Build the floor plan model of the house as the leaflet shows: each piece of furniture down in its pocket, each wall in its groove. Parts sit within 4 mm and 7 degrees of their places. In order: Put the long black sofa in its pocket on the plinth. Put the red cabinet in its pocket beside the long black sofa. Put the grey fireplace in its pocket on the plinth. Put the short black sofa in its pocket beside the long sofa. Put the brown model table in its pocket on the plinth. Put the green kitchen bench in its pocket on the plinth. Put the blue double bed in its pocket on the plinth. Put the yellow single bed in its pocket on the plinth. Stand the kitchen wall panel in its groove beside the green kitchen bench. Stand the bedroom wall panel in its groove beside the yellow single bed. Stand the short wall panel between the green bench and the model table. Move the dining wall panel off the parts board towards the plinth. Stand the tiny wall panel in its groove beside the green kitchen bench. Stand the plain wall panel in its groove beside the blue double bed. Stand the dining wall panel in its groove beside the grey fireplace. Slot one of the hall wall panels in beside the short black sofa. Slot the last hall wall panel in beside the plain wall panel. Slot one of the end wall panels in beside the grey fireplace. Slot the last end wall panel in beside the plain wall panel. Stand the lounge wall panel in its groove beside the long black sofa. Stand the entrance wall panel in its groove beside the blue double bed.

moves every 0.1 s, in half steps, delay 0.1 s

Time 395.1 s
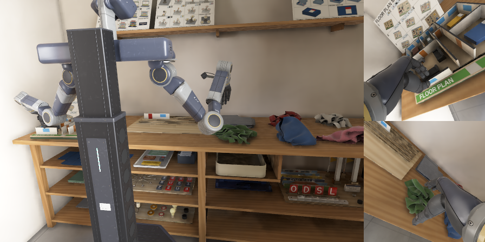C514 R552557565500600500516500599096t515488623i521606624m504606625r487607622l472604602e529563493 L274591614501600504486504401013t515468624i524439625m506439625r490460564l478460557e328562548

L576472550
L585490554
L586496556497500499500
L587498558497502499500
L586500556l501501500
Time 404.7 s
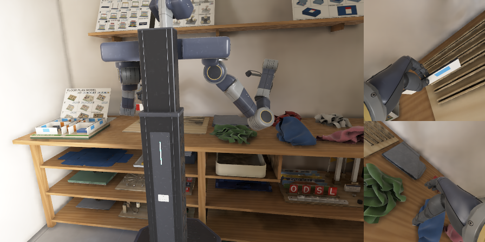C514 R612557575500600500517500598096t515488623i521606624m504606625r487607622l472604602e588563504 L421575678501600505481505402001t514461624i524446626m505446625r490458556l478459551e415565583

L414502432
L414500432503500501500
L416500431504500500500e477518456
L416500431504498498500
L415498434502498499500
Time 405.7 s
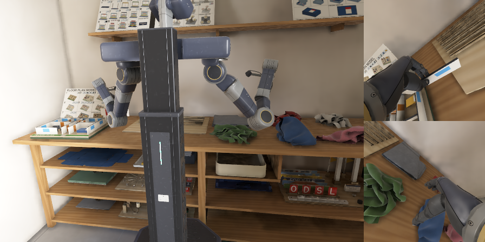C514 R612557575500600500517500598096t515488623i521606624m504606625r487607622l472604602e588563504 L376575644502599513483513402001t514461624i524446626m505446625r490458556l478459551e405573564

L415498434504498500500
L417498433504498498500
L417498433504500498500
L417498433504498500500t502481492i497512495r499499499
L417498433503498501500
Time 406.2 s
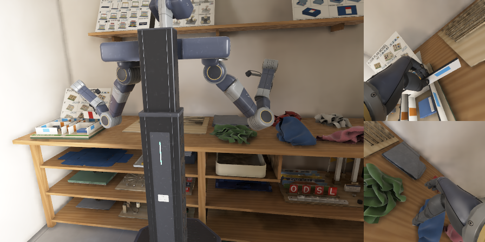C514 R612557575500600500517500598096t515488623i521606624m504606625r487607622l472604602e588563504 L353575626503599516484517403001t514461624i524446626m505446625r490458556l478459551e398570559

L417498433503498501500
L416498431503498501500
L419500432503500501500
L423506436504500500500
L433514445
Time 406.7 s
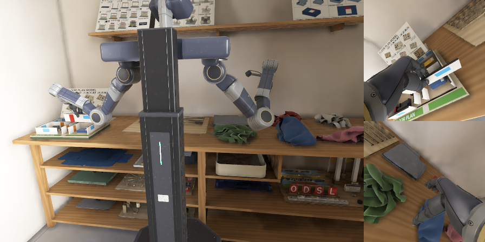C514 R612557575500600500517500598096t515488623i521606624m504606625r487607622l472604602e588563504 L330575608503598520486520403001t514462624i523446626m505446625r490457556l478458551e386563554

L455520463
L478522480501498502500
L491514491
hold
L501496497500500500500
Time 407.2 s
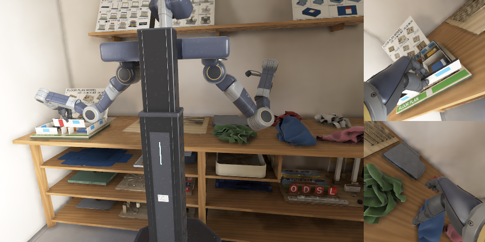C514 R612557575500600500517500598096t515488623i521606624m504606625r487607622l472604602e588563504 L318580599502598522486522403001t514462624i523446626m505446625r490457556l478458551e380559551

hold
L501500502502498499500
L500504513505496497500
L501506524508494494500
L500506518506496494500
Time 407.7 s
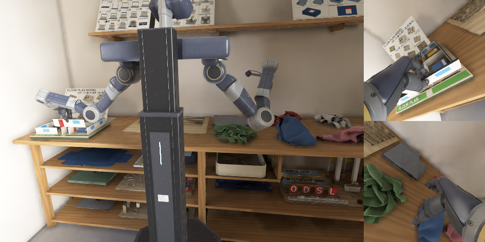C514 R612557575500600500517500598096t515488623i521606624m504606625r487607622l472604602e588563504 L318581600503597523488524404001t514462624i523446626m505446625r490457556l478458551e381559551

L500508504
L501512497
L501518497
L498530501
L497542506
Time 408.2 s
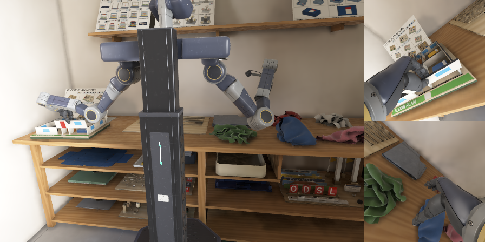C514 R612557575500600500517500598096t515488623i521606624m504606625r487607622l472604602e588563504 L319584603505596526490526404001t514462624i523446626m505446625r490457556l478458551e382560552

L496542509
L495534507
L497522504
L500512500
L501508497
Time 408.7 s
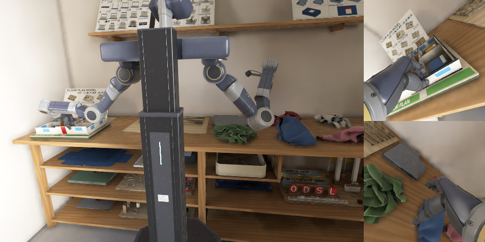C514 R612557575500600500517500598096t515488623i521606624m504606625r487607622l472604602e588563504 L317594605505596526490526404001t514462624i523446626m505446625r490457556l478458551e382560552

L502504495
L500502491
L500502491
L499500489
L500500491496500502500
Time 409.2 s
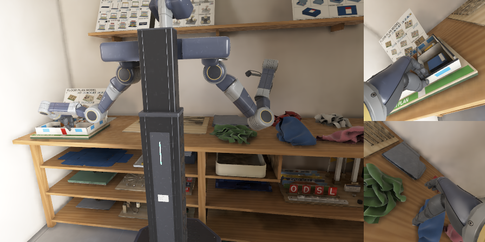C514 R612557575500600500517500598096t515488623i521606624m504606625r487607622l472604602e588563504 L317596604505596526490526404001t514462624i523446626m505446625r490457556l478458551e382560552

L501498502488500502500
L502496512477500503500
L502498517475500504500
L505500518477500503500
L505500513483500502500
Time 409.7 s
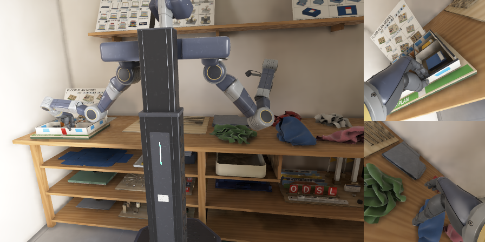C514 R612557575500600500517500598096t515488623i521606624m504606625r487607622l472604602e588563504 L318596606503599512490512401001t514462624i523446626m505446625r490457556l478458551e382559554

L504502507492500502500
L501502502
hold
L502498499
hold
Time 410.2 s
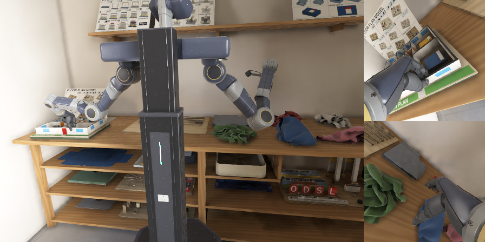C514 R612557575500600500517500598096t515488623i521606624m504606625r487607622l472604602e588563504 L318597607502600504490504401001t514462624i523446626m505446625r490457556l478458551e381558555

hold
hold
L499498498t501486495i498509496m500506497
Lt500495499i499503499m500502499
Lt500501500i500499500m500499500
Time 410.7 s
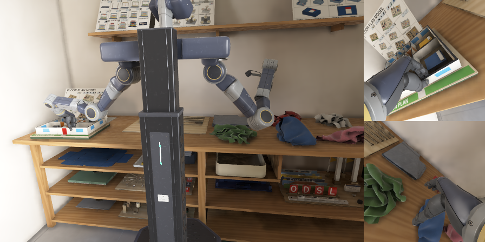C514 R612557575500600500517500598096t515488623i521606624m504606625r487607622l472604602e588563504 L318597608502600504490504401001t514462624i523446625m505446625r490457556l478458551e381558555

Lt500502500i500498500m500498500
Lt500503500i500497500m500497500
Lt500503500i500496500m500496500
hold
Lt501501500i500496500r500502504l500500503
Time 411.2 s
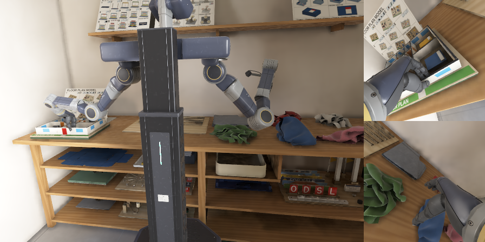C514 R612557575500600500517500598096t515488623i521606624m504606625r487607622l472604602e588563504 L318597608502600504490504401009t513466624i523442626m505441625r490457556l478458551e381558555

Lm501499500r500501504l500501503
Lm501499500r500502507l501502506
L501496497
L501482497t501501500r500500504l500500503
L502462499t501504500i500497500m500496500r500500502l500500502
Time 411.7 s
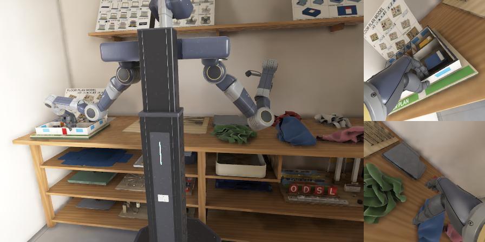C514 R612557575500600500517500598096t515488623i521606624m504606625r487607622l472604602e588563504 L318595608502600504490504401012t515467624i523439626m506439625r490460563l478460557e381558555

L504434503t500512500i500488500m500488500r500500502e488488499
L507414510t500516500i500484500m500483500e484480504
L516408526t500513500m500487500r500500502l501500501e486478516
L527410542e491478525
L535420554
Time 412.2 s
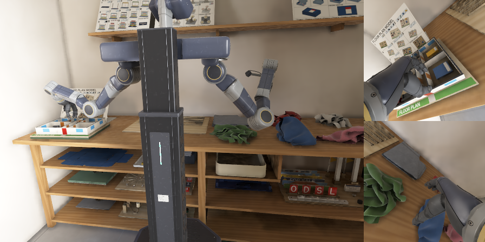C514 R612557575500600500517500598096t515488623i521606624m504606625r487607622l472604602e588563504 L321576612502600504490504401044t515482624i523424626m506423625r490460566l479461559e379555557

L536432556
L531452545
L520468530
L510484515
hold
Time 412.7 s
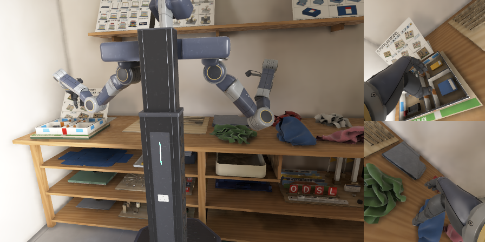C514 R612557575500600500517500598096t515488623i521606624m504606625r487607622l472604602e588563504 L328562624502600504490504401046t515484624i523423626m506422625r490460566l479460559e378550565

hold
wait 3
L501500497
hold
hold
hold
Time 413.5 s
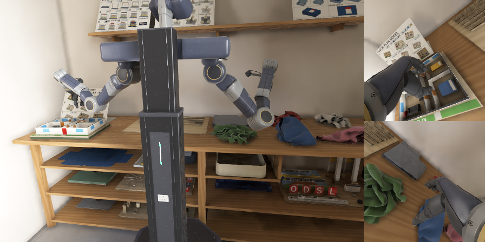C514 R612557575500600500517500598096t515488623i521606624m504606625r487607622l472604602e588563504 L328562625502600504490504401046t515484624i523423626m506422625r490460566l479460559e378550565

hold
hold
hold
hold
hold
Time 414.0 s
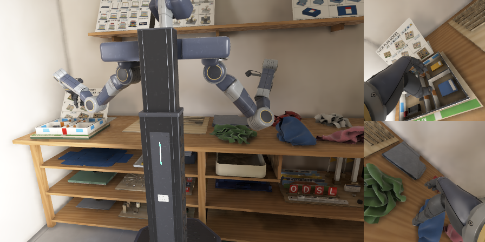C514 R612557575500600500517500598096t515488623i521606624m504606625r487607622l472604602e588563504 L328562625502600504490504401046t515484624i523423626m506422625r490460566l479460559e378550565

done
